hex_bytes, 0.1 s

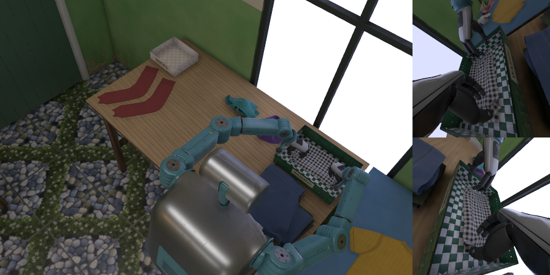R 628 1472 818, 13 99 0, -22 3 98, 34, tips 15 22 124, 21 71 125, 4 72 125. L 467 1473 950, -1 99 13, -99 -3 16, 34, tips 15 -22 124, 21 -71 125, 4 -72 125. Base. Camera 1538, 2 82 58, 100 -3 0

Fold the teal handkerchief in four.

80C7EC7877E380986E9E48008008008008008008008008007FD8377868287FB7689F1800800800800800800800800800800800800
